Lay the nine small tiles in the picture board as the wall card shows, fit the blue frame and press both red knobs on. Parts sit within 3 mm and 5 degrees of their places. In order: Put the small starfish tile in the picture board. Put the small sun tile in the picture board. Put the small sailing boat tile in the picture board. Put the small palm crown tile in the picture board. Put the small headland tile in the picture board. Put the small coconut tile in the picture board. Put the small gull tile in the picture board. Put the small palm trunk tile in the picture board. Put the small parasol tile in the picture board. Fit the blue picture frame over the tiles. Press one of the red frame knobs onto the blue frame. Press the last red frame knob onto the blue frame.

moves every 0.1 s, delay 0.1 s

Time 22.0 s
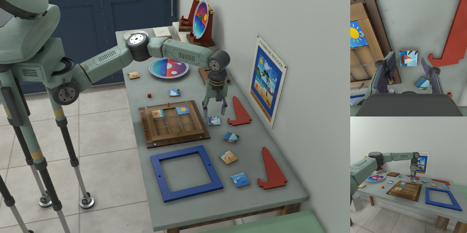C540 R539729529500600500600500504063e460675572

R501513500
R500509501
R500506500500501500479
R500503500
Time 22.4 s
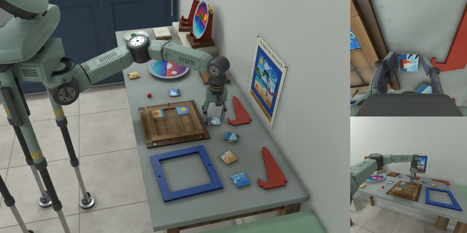C540 R539735529500600500600500504062e460677572

R500501501
hold
hold
hold
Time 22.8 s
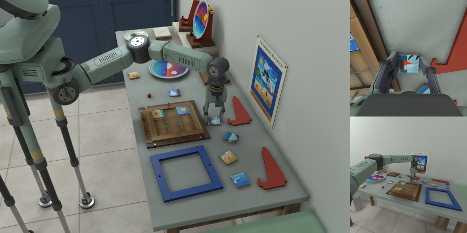C540 R539735529500600500600500503051e460677573

R499488499
R497475498500499500500
R487466495500498500500
R474465491500497500500
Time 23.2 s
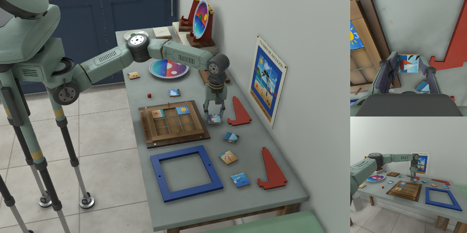C540 R537728528500600500600500504051e458673573

R458474485500495500500
R447487480500493500500
R442500478500493501500e482496524
R445508480499493502500e487506521
